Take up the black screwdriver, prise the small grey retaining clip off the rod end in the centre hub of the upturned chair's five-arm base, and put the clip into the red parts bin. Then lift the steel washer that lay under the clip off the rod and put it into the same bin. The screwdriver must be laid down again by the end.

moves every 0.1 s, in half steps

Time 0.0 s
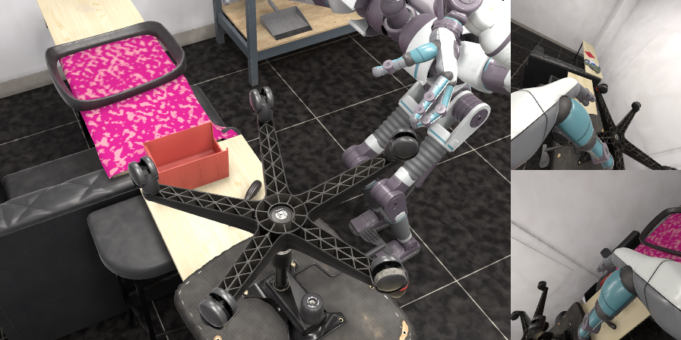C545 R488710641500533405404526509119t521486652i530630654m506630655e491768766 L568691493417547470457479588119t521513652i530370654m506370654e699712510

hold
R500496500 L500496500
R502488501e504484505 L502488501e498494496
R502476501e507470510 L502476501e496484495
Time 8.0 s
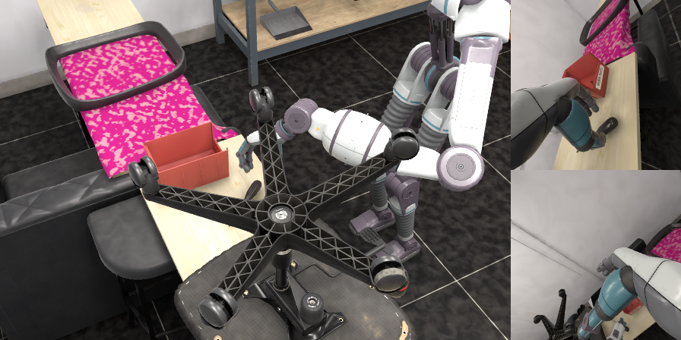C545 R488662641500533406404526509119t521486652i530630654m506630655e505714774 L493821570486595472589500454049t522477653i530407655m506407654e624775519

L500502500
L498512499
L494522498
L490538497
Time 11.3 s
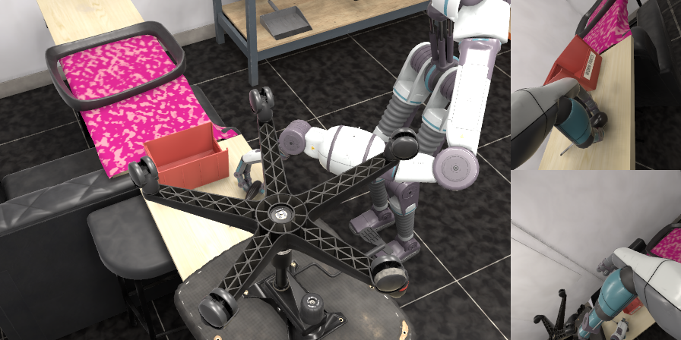C545 R488662641500533406404526509119t521486652i530630654m506630655e505715774 L489839567485595473589500454025t521466653i530421654m506420654e624780524

Lm500510497
Li500519494
L502500497
L516476495503500502500
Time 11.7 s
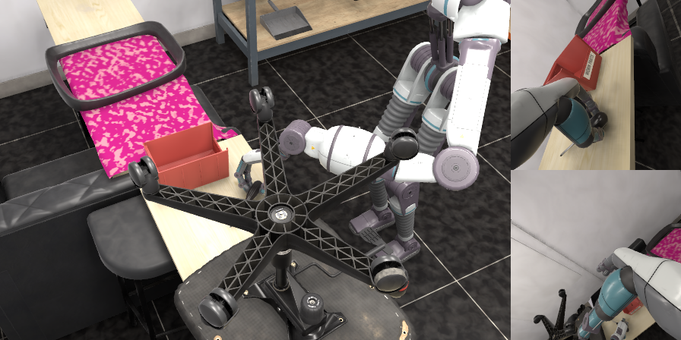C545 R488662641500533406404526509119t521486652i530630654m506630655e505714774 L489838567486595473589500454025t521466653i530421654m505421654e624780524

L533448492508502506500t502475493i500517495m501508497e540472465
L557428492518506513500t502480494i500513496m501507497
L578428495525510516500
L586434500532510518500t502477493i500515495m500508497
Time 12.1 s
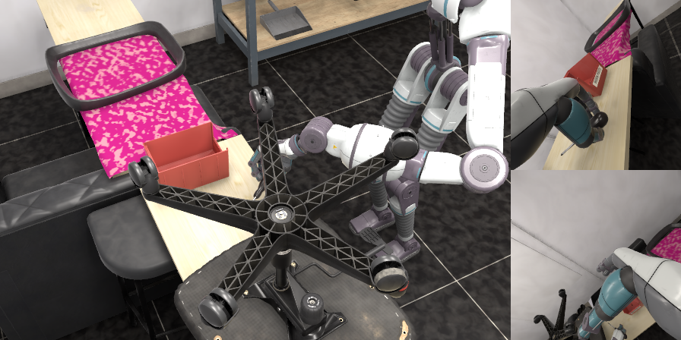C545 R488662641500533405404526509119t521486652i530630654m506630655e505715774 L502825566476596487586515451025t521467653i530421654m506421654e638773515

L577432506534510517500t502474492i499517494m500509496
L568432512537510514500t502472491i499518494
L562428517538510513500
L555420523537508510500
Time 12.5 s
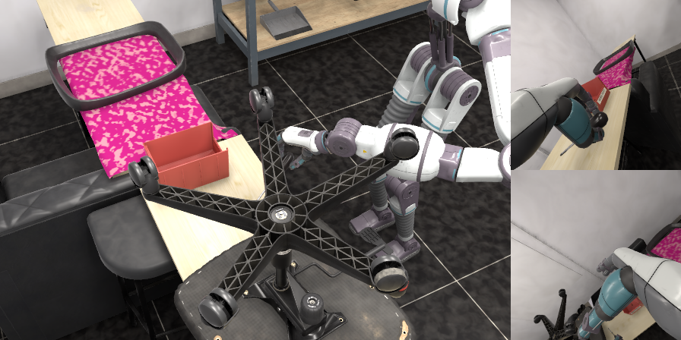C545 R488662641500533405404526509119t521486652i530630654m506630655e505715774 L515810570466593512580536452025t521466653i529421654m506421654e656760506

L550412526539508508500
L542404528538508505500
L537400527538506503500
L530396527538504498500
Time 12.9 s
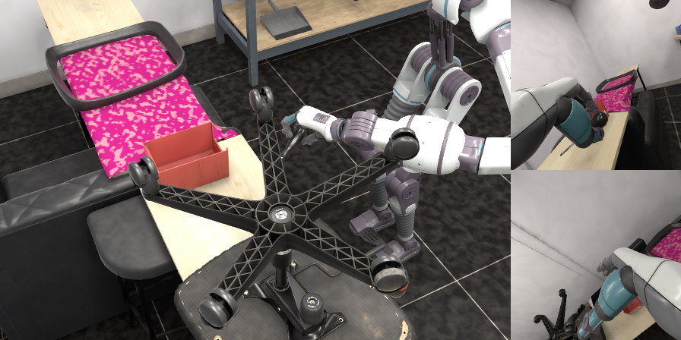C545 R488662641500533405404526509119t521486652i530630654m506630655e505715774 L524790576464586537577550460025t521466653i529421654m506421654e665746500

L524392522538500495500
L519388518535498493500
L516386512531496491500e515454486
L512386504529492487500e512446484
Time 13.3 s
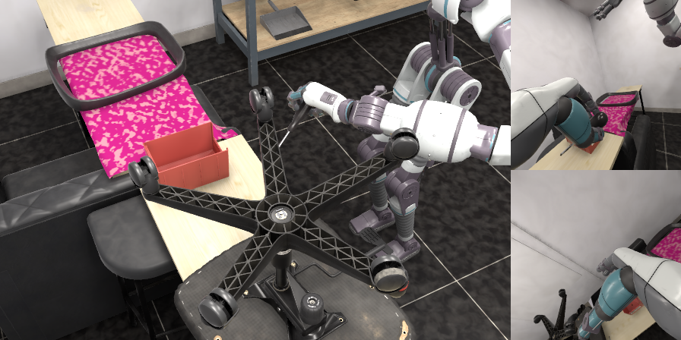C545 R488662641500533405404526509119t521486652i530630654m506630655e505715774 L528766580468577555581553474025t521466653i529421654m506421654e669737497

L509388494529488484500e513442485
L507390483527484483500e519436487
L504392471526480484500e523430489
L502396460523476485500
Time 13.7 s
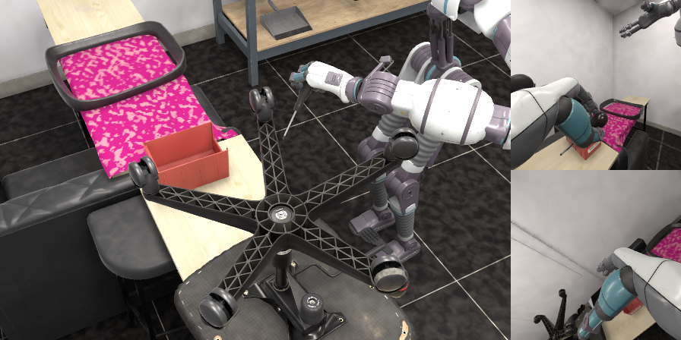C545 R488662641500533405404526509119t521486652i530630654m506630655e504715774 L529744576469570565589545494025t521466653i529421654m506421654e673723494

L501406451522472484500
L501412441521470485500
L500420436519470487500
L498428427518468488500
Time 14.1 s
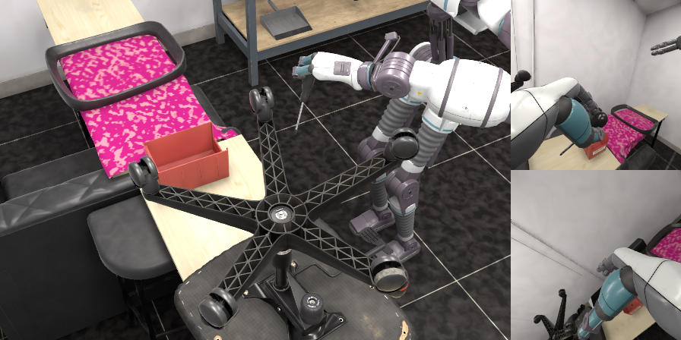C545 R488662641500533405404526509119t521486652i530630654m506630655e504715774 L529726564462564567592534519025t521466653i529421654m506421654e680709494

L497434422517466490500
L499440416516466492500
L499444413515466493500
L497448409516466495500
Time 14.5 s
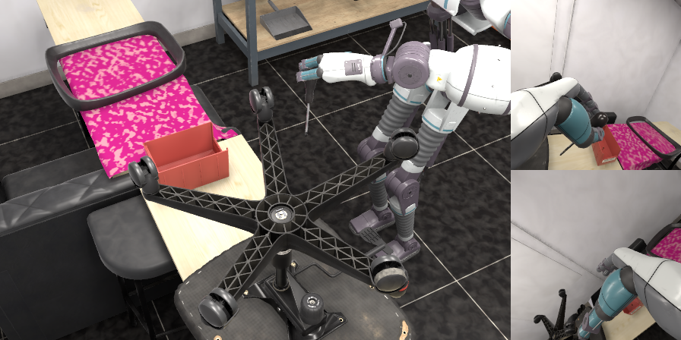C545 R488662641500533405404526509119t521486652i530630654m506630655e504715774 L528713546450559564586525544025t521466653i529421654m506421654e688699496

L496454406515464496500
L494456402516464499500
L493458401516464499500
L493464401516464499500
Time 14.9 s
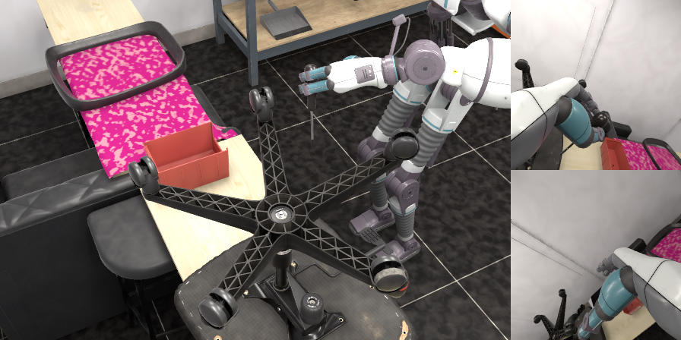C545 R488662641500533406404526509119t521486652i530630654m506630655e504715774 L526704526436553556573517567025t521466653i529421654m506421654e693693498

L491466397516464502500
L489470396515464503500
L487470395515464506500
L485472395515464506500
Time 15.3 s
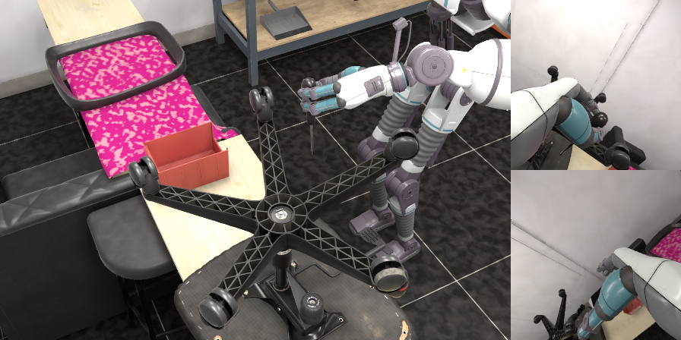C545 R488662641500533406404526509119t521486652i530630654m506630655e504715774 L523697503422545544553509584025t521466653i529421654m506421654e694692499

L483474397515464506500
L480478394517464507500
L477480395516464509500
L475484395516466509500
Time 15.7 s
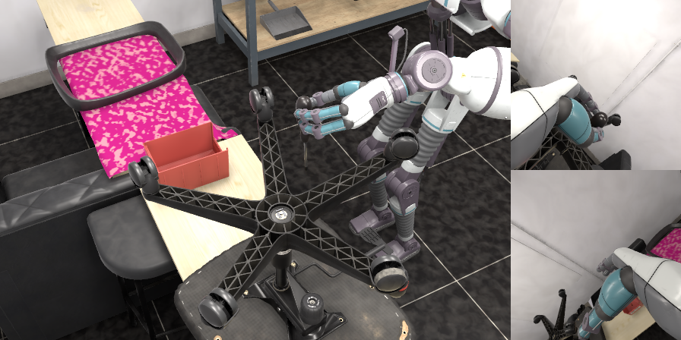C545 R488662641500533406404526509119t521486652i530630654m506630655e504715774 L519692481411536529531500595025t521466653i529421654m506421654e689698496

L472486396517466510500
L467492399517468510500e441546482
R500500500 L465500408515470511500
L468516428511474508500
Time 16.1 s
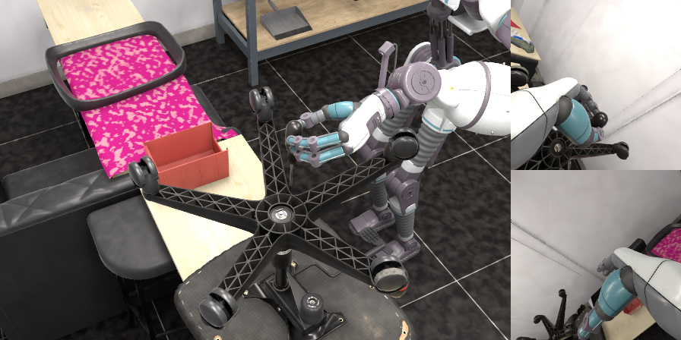C545 R488661641500533406404526509119t521486652i530630654m506630655e504714774 L512690460405527513511490599025t521466653i529421654m506420654e678706493

L475536450508482506500
L484530474505490504500
hold
hold
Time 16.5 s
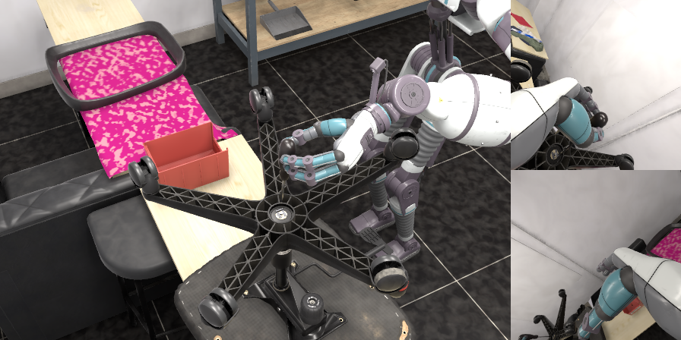C545 R488662641500533406404526509119t521486652i530630654m506630655e505714774 L510694455403524508505487599025t521466653i529421654m506420654e672711492

hold
L499502502
hold
L497502500
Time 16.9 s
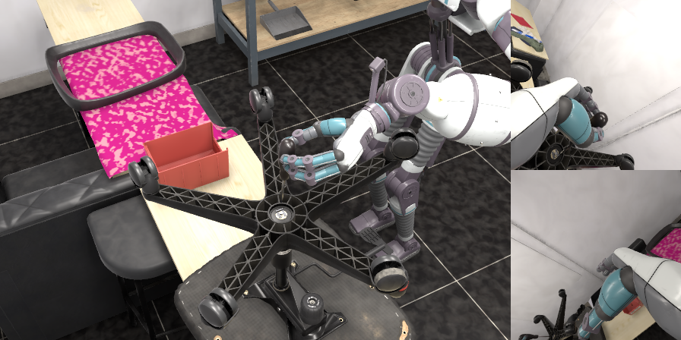C545 R488662641500533406404526509119t521486652i530630654m506630655e505715774 L509695455403525508505487599025t521466653i529421654m506420654e672711492

L497502500
hold
hold
hold
L501504498
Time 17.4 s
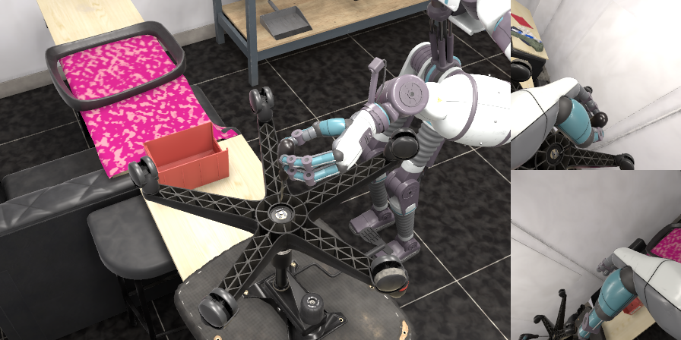C545 R488662641500533406404526509119t521486652i530630654m506630655e505715774 L509695455403525508505487599025t521466653i529421654m506420654e672711492

L501510496
L499516494
L499518494
L500516497
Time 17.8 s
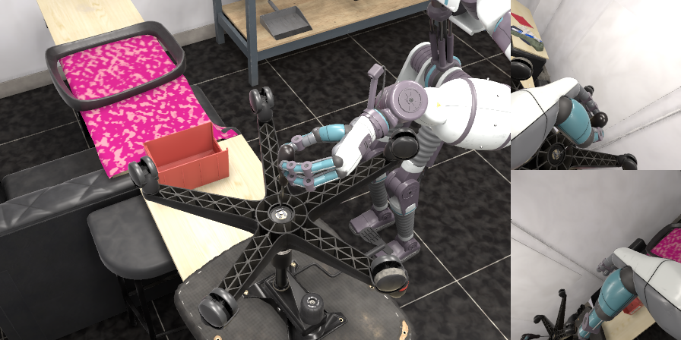C545 R488662641500533406404526509119t521486652i530630654m506630655e505715774 L509698454403525508505487599025t521466653i529421654m506420654e672712492

L498512499
L500508500
L500508500
L500508500
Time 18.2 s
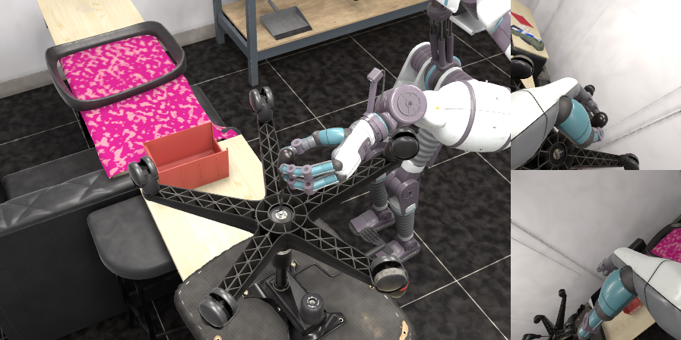C545 R488662641500533406404526509119t521486652i530630654m506630655e505715774 L509700454403525508505487599025t521466653i529421654m506420654e673712492

L499508502
L499506502
hold
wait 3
L502500501
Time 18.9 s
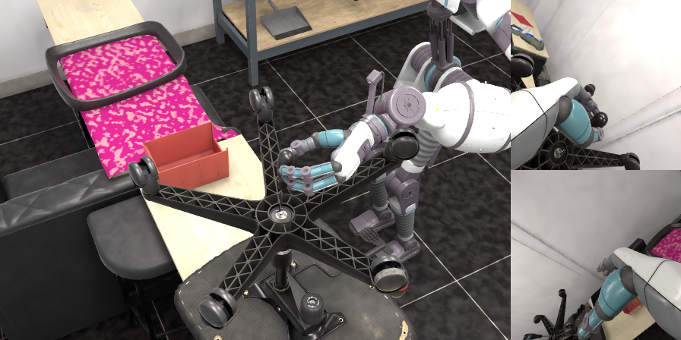C545 R488662641500533406404526509119t521486652i530630654m506630655e505715774 L509701454403525508505487599025t521466653i529421654m506420654e673713492

hold
hold
L500500500
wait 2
L502502497502500501500
L504506495503500502500
